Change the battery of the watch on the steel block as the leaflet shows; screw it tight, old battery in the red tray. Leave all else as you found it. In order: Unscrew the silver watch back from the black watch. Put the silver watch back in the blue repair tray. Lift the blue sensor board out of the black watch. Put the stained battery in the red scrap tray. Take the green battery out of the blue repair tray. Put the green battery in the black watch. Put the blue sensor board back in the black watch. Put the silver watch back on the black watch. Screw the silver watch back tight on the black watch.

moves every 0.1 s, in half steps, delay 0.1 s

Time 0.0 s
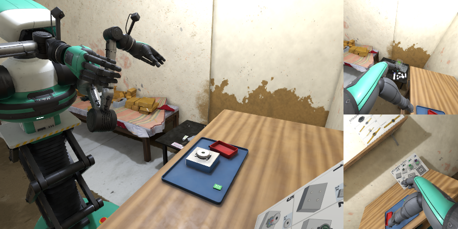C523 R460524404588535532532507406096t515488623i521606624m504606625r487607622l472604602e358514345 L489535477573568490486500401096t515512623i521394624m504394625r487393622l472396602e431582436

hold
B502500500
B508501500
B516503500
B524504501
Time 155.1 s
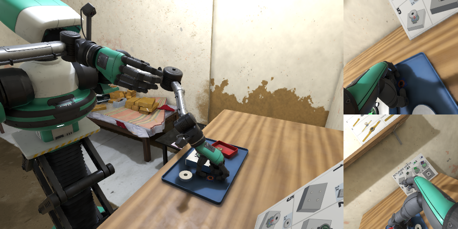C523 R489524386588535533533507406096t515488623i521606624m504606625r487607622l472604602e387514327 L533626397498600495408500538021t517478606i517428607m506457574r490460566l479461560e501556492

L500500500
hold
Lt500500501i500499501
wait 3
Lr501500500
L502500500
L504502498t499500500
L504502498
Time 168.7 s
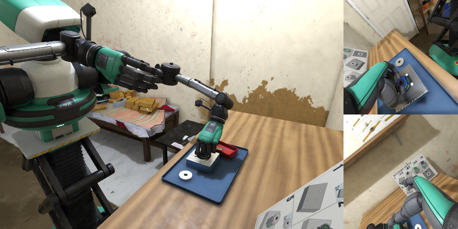C523 R489524386588535533533507406096t515488623i521606624m504606625r487607622l472604602e387514327 L529616419495600503561501579011t518472607i518436608m507456568r490459560l478460555e499552499

Lt500503500i500498500
Lt500503501i500497500
Lt499507502i499493500m500500501r500500501l500500501
Lt499506500m500500503r500500502l500501502
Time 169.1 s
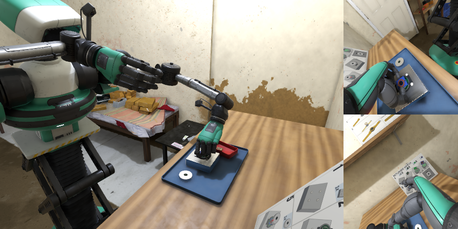C523 R489524386588535533533507406096t515488623i521606624m504606625r487607622l472604602e387514327 L529616419495600503561500579018t518477607i518432608m507456568r490459560l478460555e499552498

Lt499502499m500500504l501501503
Lm500500504r500500502
Lr500500502l500500502
L500498500m500500502r500500502l500500502
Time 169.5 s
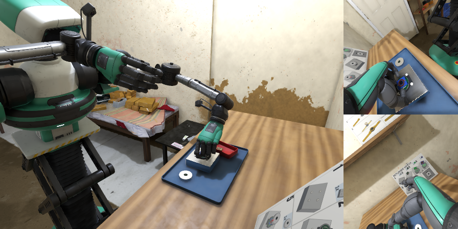C523 R489524386588535533533507406096t515488623i521606624m504606625r487607622l472604602e387514327 L529616419495600503561501579022t517479606i517428608m507457573r490459563l479461558e499552498

L500494500r500500502
L500490500504498502500
L500486500506496506500r500501501
L500486498510496508500r500501501
L500488498510496510500
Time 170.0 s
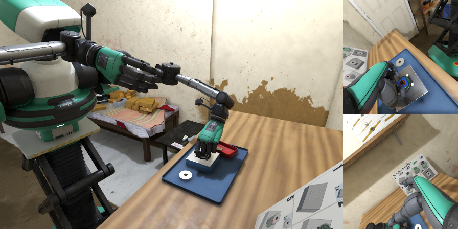C523 R489524386588535533533507406096t515488623i521606624m504606625r487607622l472604602e387514327 L529614419492599506560500580021t517479606i517428608m507457574r490459565l479461559e500552497

L500492500
hold
L500498502502500500500
hold
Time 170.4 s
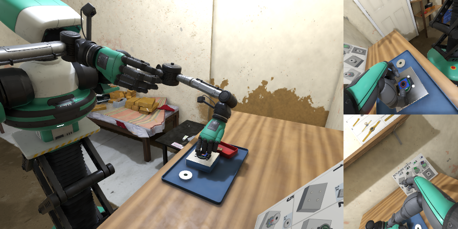C523 R489524386588535533533507406096t515488623i521606624m504606625r487607622l472604602e387514327 L529613419488599510559499581021t517479606i517428608m507457574r490460566l479461559e500552496

hold
L500490500
L500480500
L500474500
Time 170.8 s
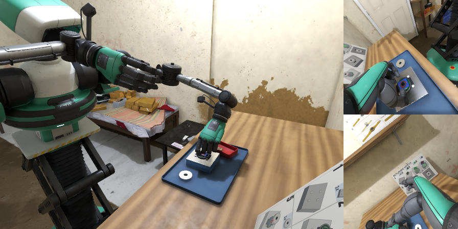C523 R489524386588535533533507406096t515488623i521606624m504606625r487607622l472604602e387514327 L529612420488599510559499581021t517479606i517428608m507457574r490460566l479461559e500551496

L498474500
hold
L500494500
hold
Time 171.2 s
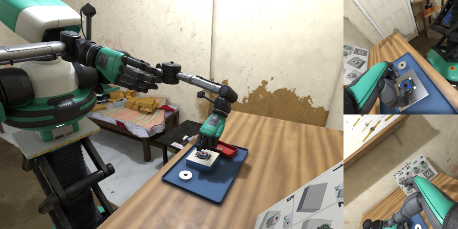C523 R489524386588535533533507406096t515488623i521606624m504606625r487607622l472604602e387514327 L529608420488599510559498581021t517479606i517428608m507457574r490460566l479461559e500550496

hold
hold
Lt500501503i500496505m499500504
Lt501510513i501486514m499498521
Lt501522517i501474516m498477542
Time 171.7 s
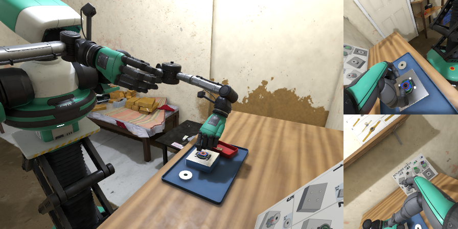C523 R489524386588535533533507406096t515488623i521606624m504606625r487607622l472604602e387514327 L529608420488599510559498581024t517480609i517425612m506457577r490460566l479461559e500550496

Lt500529512i504473509m500445544
Lt500523503i506486502m501447526
Lt498511499i506495499m502464507
Lt498504499i503498500m501484500
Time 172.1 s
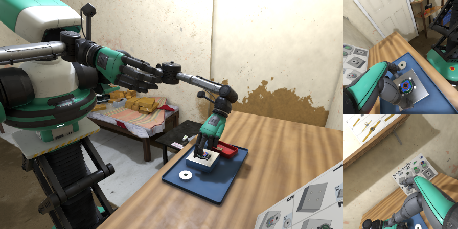C523 R489524386588535533533507406096t515488623i521606624m504606625r487607622l472604602e387514327 L529608420488599510559498581095t517510624i522396625m506404626r490460566l479461559e500550496

hold
Lm500497499
L498498500t500497501i500507501m500502499
L496498496498492500500t500492501i500512501m500508499
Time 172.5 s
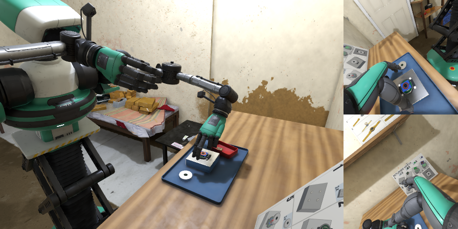C523 R489524386588535533533507406096t515488623i521606624m504606625r487607622l472604602e387514327 L529608420488599510559498581096t515512623i524394624m506394625r490460566l479461559e500550496

L492496492498482498500t500489501i500514501m500512500
L486496488498464498500t500488500i500512500m500513500
L481496481498450496500t500488500i500510500m500513500
L475496477498438496500t500493500i500504500m500506500
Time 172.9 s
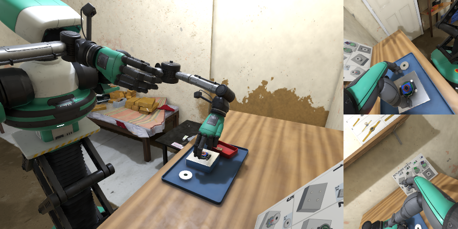C523 R489524386588535533533507406096t515488623i521606624m504606625r487607622l472604602e387514327 L527607417488599508544498590073t515499624i524412625m506409625r490460566l479461559e498549502

L473496473498434494500t500493500i500503500m500505500
L471500473500432494500t500496500m500501500
L471506471500430494500t500495500i500503500m500502500r500500498l500500498
L471512471500430494500t500499500i500501500r500500501l501500500
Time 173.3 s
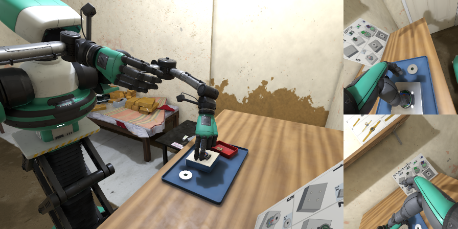C523 R489524386588535533533507406096t515488623i521606624m504606625r487607622l472604602e387514327 L522607412490599504505497600061t515491624i524416625m506415625r490460566l479461559e494547509

L471516471500432494500t500496500i500502500m500503500r500500499l500500499
L471518469500432494500t500501500i500499500m500501500r500500501l500500501
L471520469502430494500e515510474
L473522469502430494500e521520457
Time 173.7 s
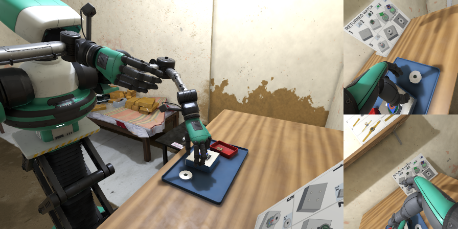C523 R489524386588535533533507406096t515488623i521606624m504606625r487607622l472604602e387514327 L516611406495600500452497588057t515489624i524417625m506416625r490460565l479461559e494548509

L475522471502432494500e526524443
L479524475504442496500e524530441
L485520480504456496500
L490516490502474498500
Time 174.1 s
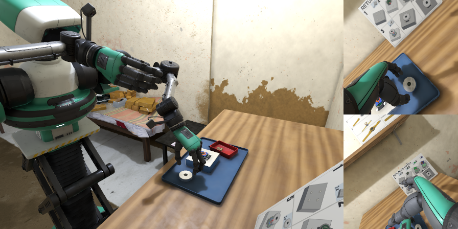C523 R489524386588535533532507406096t515488623i521606624m504606625r487607622l472604602e387514327 L511615400498600500420499559059t515490624i524416625m506416625r490460566l479461559e499553498

L496512496502488498500
hold
hold
hold
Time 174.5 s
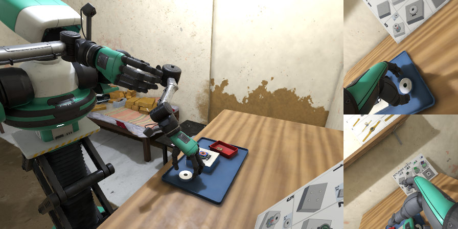C523 R489524386588535533533507406096t515488623i521606624m504606625r487607622l472604602e387514327 L511617399500600501415499552059t515490624i524416625m506416625r490460566l479461559e499554496

hold
L498502502
L498506502
L498512500
L500514500
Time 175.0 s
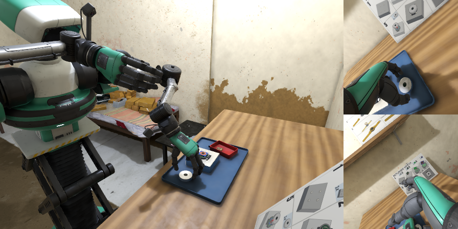C523 R489524386588535533533507406096t515488623i521606624m504606625r487607622l472604602e387514327 L510618399500600501415499552059t515490624i524416625m506416625r490460566l479461559e499555496

L500512500
L500510500
L498508500
L498506500
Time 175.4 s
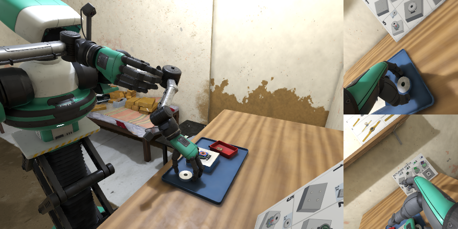C523 R489524386588535533533507406096t515488623i521606624m504606625r487607622l472604602e387514327 L510621399500600501415499552059t515490624i524416625m506416625r490460566l479461559e499555496

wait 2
Lt500497500i500503500m500503500
Lt500495500i500505500m500505500
hold
Lt500496500i500505500m500505500
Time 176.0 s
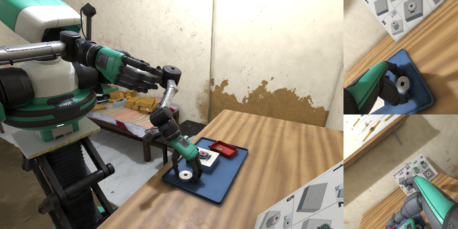C523 R489524386588535533533507406096t515488623i521606624m504606625r487607622l472604602e387514327 L510621399500600501415499552052t515487624i524420625m506420625r490460566l479461559e499556496

Lt500496500i500505500m500505500
Lt500496500i500505500m500505500
Lt500501500i500505500m501500500
Li500505500m500499500
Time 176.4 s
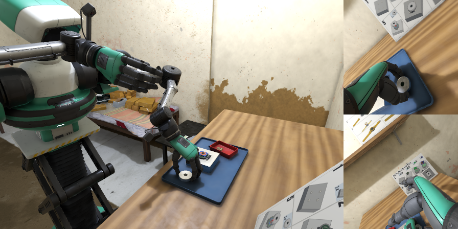C523 R489524386588535533533507406096t515488623i521606624m504606625r487607622l472604602e387514327 L510621399500600501415499552045t515484625i524424626m506424625r490460566l479461559e499556496

Lt500496500i500501500m500502500
Lt500489499i500502499m500505499r500499498l500500498
Lt501487498i499503499m500505499r500500497l501500497
L500496500t501489498
